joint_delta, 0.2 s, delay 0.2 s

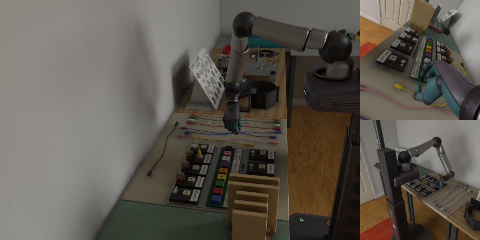R joints 8 77 -22 88 -115 -67 28, 419 -62 74, -22 7 -97, 11 99 4, 13, tips 17 27 106, 17 67 108, 6 44 74, -10 40 67, -21 39 60. Torso joints 865. Base. Camera 279 1360 885, 25 -85 -46, -97 -25 -6

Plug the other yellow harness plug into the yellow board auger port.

R488549475445457471564501t500499500i500500500m500500500l500500500 B500500500
